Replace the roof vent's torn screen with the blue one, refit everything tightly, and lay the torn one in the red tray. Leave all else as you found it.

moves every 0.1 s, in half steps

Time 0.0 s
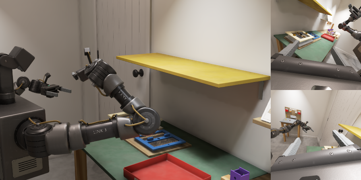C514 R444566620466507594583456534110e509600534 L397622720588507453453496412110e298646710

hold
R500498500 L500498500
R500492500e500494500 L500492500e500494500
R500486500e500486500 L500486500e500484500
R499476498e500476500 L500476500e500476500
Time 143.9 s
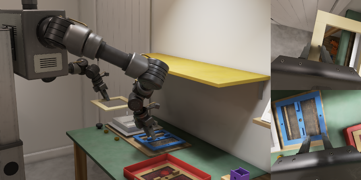C514 R520655632536591521552500414038e517562563 L454648778538590523550501414036e370592735

R498498596500502500500
R496498571498502501500
R497498547
R499498524500502500500
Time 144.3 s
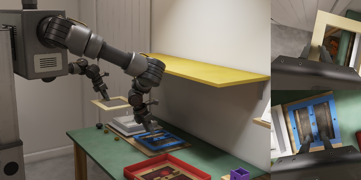C514 R520655647536591520551499414038e516563579 L454648778538590523550501414036e370592735

hold
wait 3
R500500500
hold
hold
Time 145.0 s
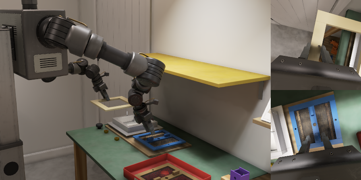C514 R520655648536591520550500414038e515564580 L454648778538590523550501414036e370592735

R499514498500500500496
R499530498
R497538499
R498534501
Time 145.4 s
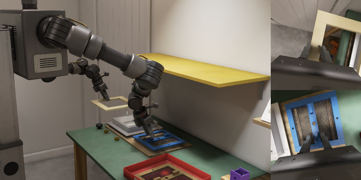C514 R520659648536591520550499413034e514566580 L454648778538590523550501414036e370592735

R497526499
R499520498
R500510500
R500506500
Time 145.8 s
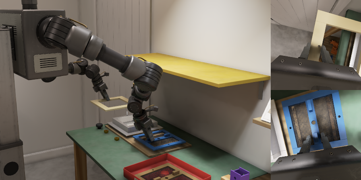C514 R519664648536591520550500414034e513568581 L454648778538590523550501414036e370592735

hold
hold
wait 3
R500498500500500500466
hold
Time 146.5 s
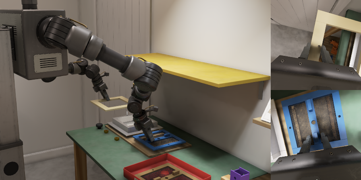C514 R520664648536591520550500414034e513568581 L454648778538590523550501414036e370592735

hold
hold
hold
hold
R498488501
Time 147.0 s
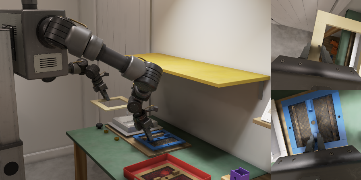C514 R520664648536591520550500413011e513568581 L454648778538590523550501414036e370592735

R494466506
R493440514
R490422518
R483422530
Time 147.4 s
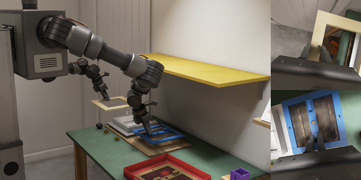C514 R519656650536591520550500414011e515565582 L454648778538590523550501414036e370592735

R474432545
R460454568
R450476589
R440492603
